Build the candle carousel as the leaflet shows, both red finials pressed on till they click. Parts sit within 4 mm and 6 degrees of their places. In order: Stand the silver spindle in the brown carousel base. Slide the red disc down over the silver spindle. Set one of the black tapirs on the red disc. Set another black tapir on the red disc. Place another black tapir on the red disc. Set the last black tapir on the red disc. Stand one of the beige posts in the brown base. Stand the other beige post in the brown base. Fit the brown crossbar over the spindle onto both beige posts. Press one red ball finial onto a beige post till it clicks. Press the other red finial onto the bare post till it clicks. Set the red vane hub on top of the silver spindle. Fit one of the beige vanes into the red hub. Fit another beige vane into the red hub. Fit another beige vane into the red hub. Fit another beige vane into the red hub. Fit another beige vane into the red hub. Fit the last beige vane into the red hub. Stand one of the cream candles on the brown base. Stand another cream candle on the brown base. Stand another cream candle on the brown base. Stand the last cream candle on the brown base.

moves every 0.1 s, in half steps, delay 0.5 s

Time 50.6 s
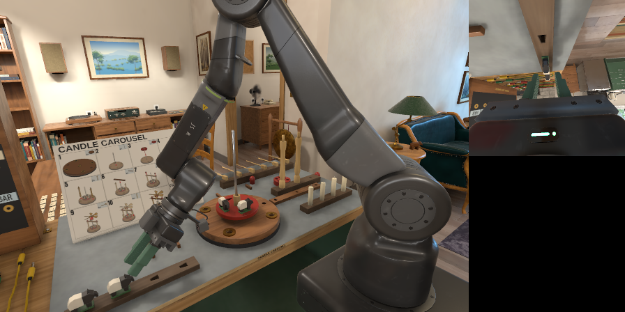C518 R442594356439568460554500416032e508465368

R500500500
R490512494500502500500
R478524486500504500500
R473528483
R476528482
R481520485
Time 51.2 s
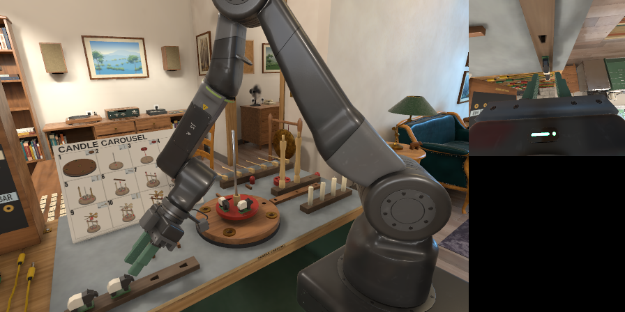C518 R442595356439568460554500416032e508465368

R488512493499500502468
R495504497
R501502498500500500500
hold
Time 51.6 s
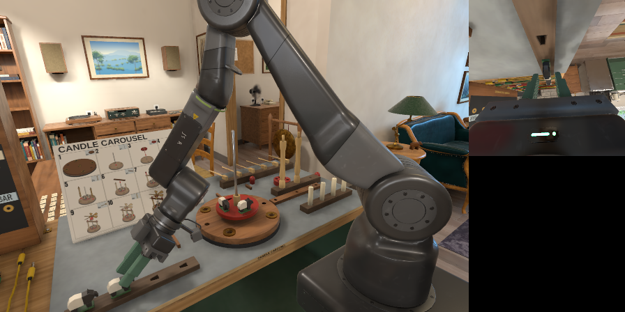C518 R436601353438568461553500415032e501471367

hold
hold
R503496499
R503486499
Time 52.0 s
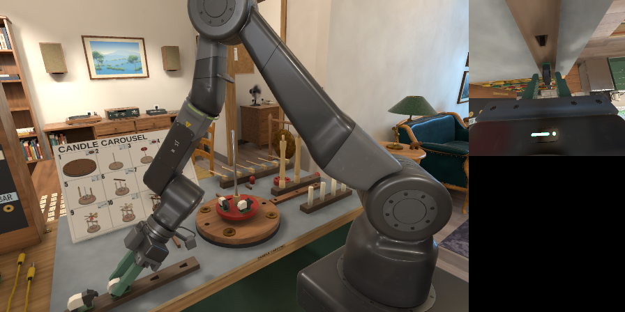C518 R434603351438568461553500415032e499473367

R503474502
R506466506500494500500
R510462514500486500500
R519458538500474500500
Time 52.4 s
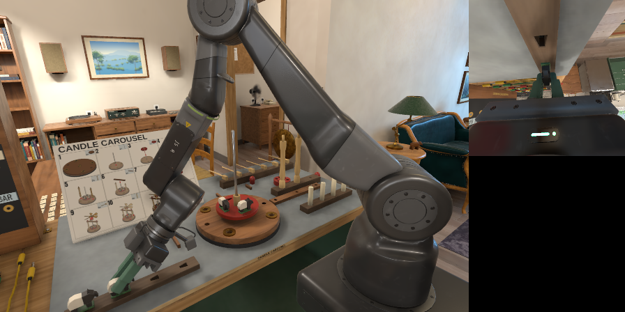C518 R434603351438568461553500415013e499473367

R530458561500462500500
R535464572500452500500
R538474571500446500500
R538482564500444500500
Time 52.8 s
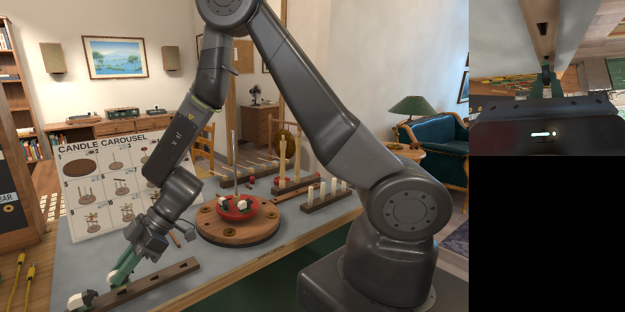C518 R435596353440568458557500418013e504468366

R535486557500442500500
R532488551500442500500
R530490545500442500500
R530492543500442500500
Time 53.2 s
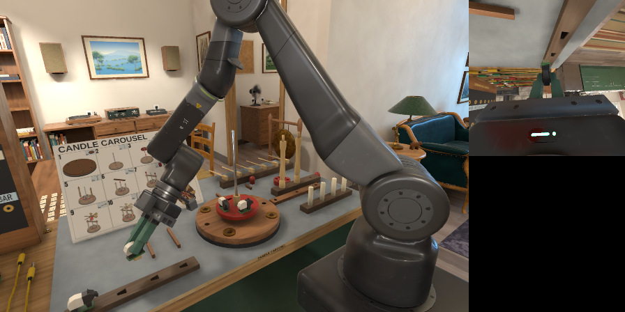C518 R442588368458568440582500442013e508468376

R530492543500442500500
R530494543500442500500
R531494541501442498500
R531496541501442498500
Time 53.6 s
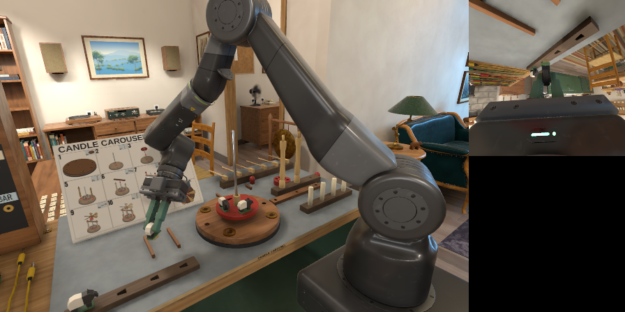C518 R449586380487568428598500483013e504474383

R528496542500444500500
R528496542500444500500
R530498543500442500500
R532498544500442500500
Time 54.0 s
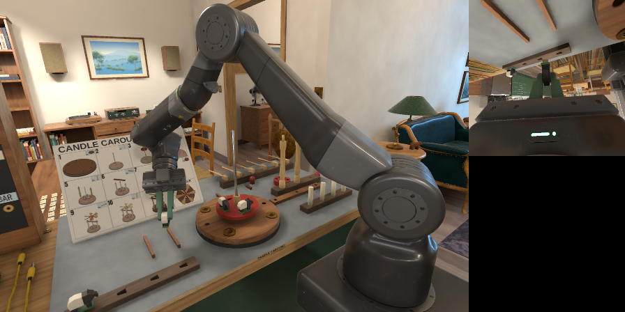C518 R455584389520568430596500527013e498482386

R530498545500442500500
R529498547502442501500
R529498547503442499500
R531500548501442498500
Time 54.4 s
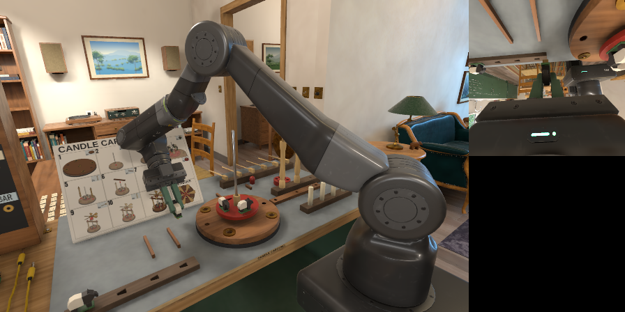C518 R461584399548568445576500565013e492488386

R534502550500442500500
R538500552502442501500
R540500553502442501500
R546502555502442501500
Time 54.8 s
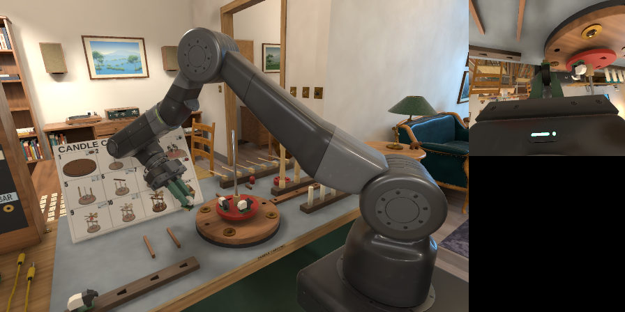C518 R467584410567568470541499591013e489490383

R555504556502442501500
R570504554502444501500
R579506548501448503500
R571506531499458502500
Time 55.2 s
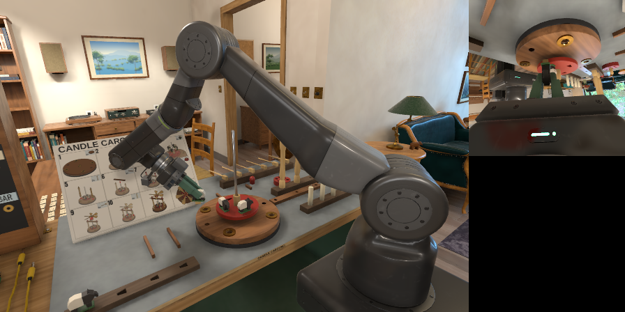C518 R474584421573568502499499600013e491486380

R555506514500472500500
R531504503502486501500
hold
R503498499
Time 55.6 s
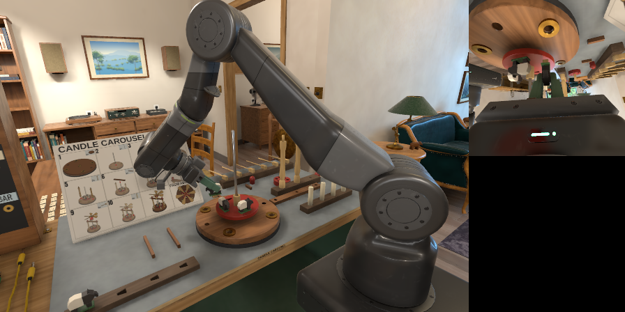C518 R488585433566568532458498591013e499477379

hold
hold
R503500499501502498500
R501504498502502497500
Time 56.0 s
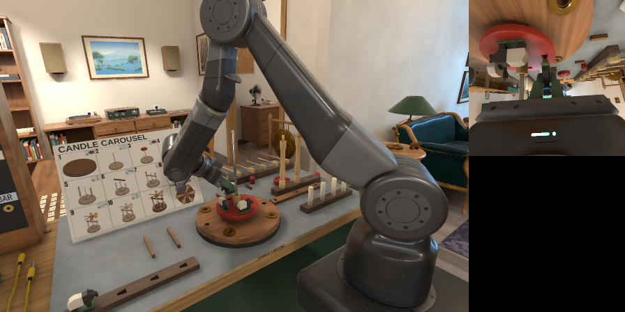C518 R495586435561568541446498584013e503473378

R501506498
R504508498501500498500
R504510498
R503512499
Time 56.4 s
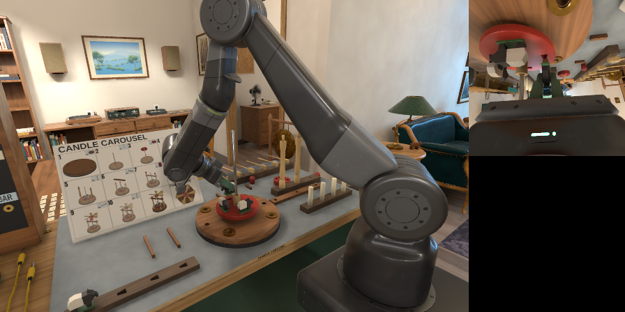C518 R495586435562568540447498585013e502473379

R503514499
R503514499
R503508499
hold
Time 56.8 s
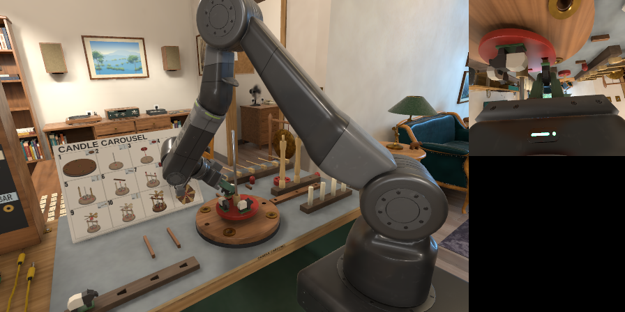C518 R495588435563566541447498585013e501475379

hold
R503500499500500500512
hold
hold
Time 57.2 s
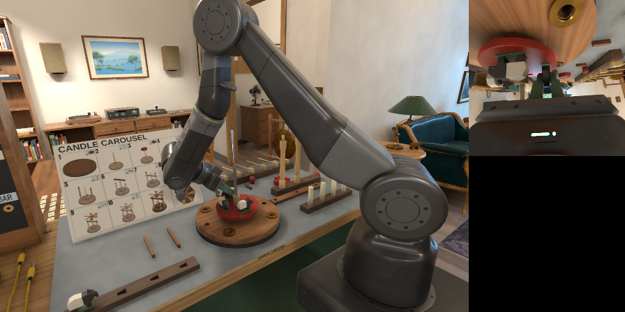C518 R495591435563566541447498585013e499477380

hold
hold
hold
hold
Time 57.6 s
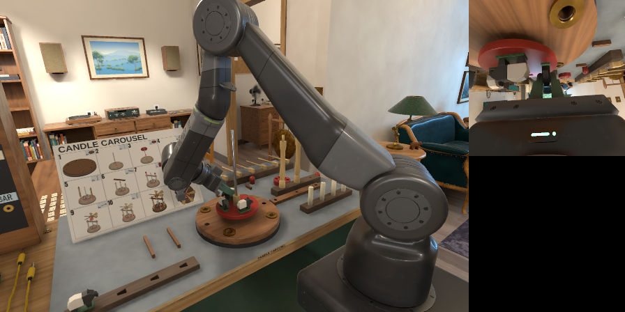C518 R495591435563566541447498585013e499477380

hold
R499492494
R482476487
R465462473500506500500
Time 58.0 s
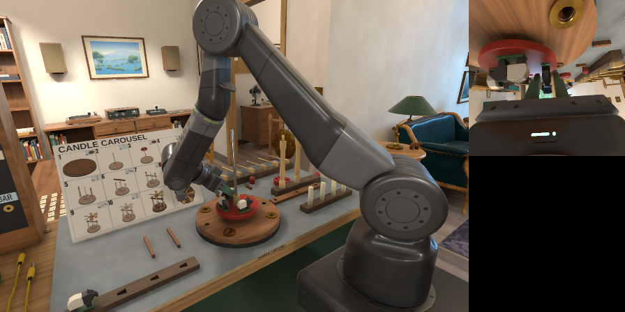C518 R495591435563566541447498585025e499477380

R452454456500520500500
R445454441500534500500
R444468431500548500500
R448486425500556500500
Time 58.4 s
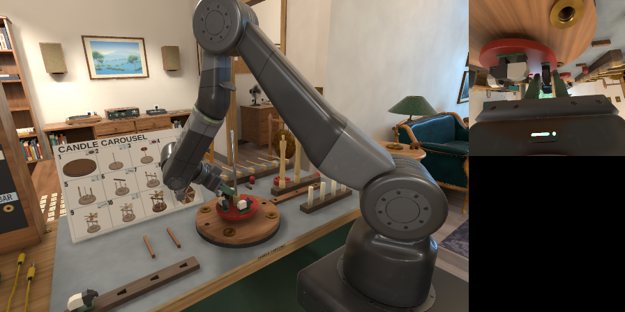C518 R493589434563566541447498585025e499476378

R455500429500558500500
R462504436499558502500
R468506442499560502500
R472508444500560500503
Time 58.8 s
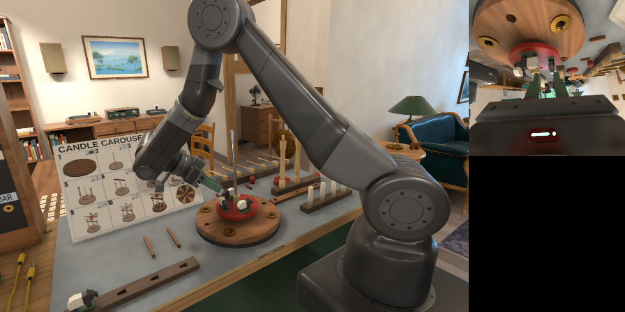C518 R481580422571566525469498595025e496477373

R472508447500560500500
R473508450499560502500
R472508454499560502500
R471510456499560502500
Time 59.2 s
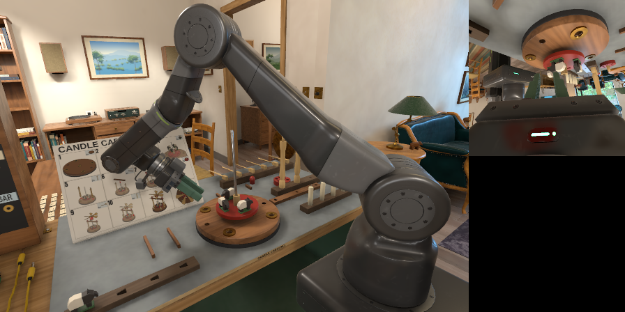C518 R472581407574567492512498599025e490484374

R471510456499560502500
R472508458500560500500
R472508458500560500500
R471510460501560503503
